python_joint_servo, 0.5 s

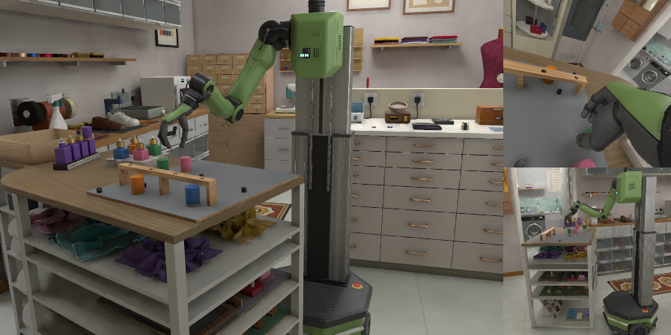R joints 17 25 103 -91 47, 545 -357 1002, 6 4 -100, 68 -73 1, 28, tips 15 25 125, 24 69 125, 6 69 125, -10 41 66. Torso joints 825. Base. Camera 1766 414 1260, -90 -37 -24, -37 93 -2
arm.servo_j([0.297, 0.433, 1.793, -1.582, 0.823])
arm.gripper.move(0.028)
arm.move_thumb(0.015, 0.025, 0.125)
arm.move_index(0.024, 0.069, 0.125)
arm.move_middle(0.006, 0.069, 0.125)
arm.move_ring(-0.010, 0.041, 0.066)
torso.move(0.825)
base.move(0.000, 0.000, 0.000)

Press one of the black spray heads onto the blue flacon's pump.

arm.servo_j([0.230, 0.307, 1.789, -1.438, 0.512])
arm.gripper.move(0.029)
arm.move_index(0.024, 0.068, 0.125)
arm.move_middle(0.006, 0.068, 0.125)
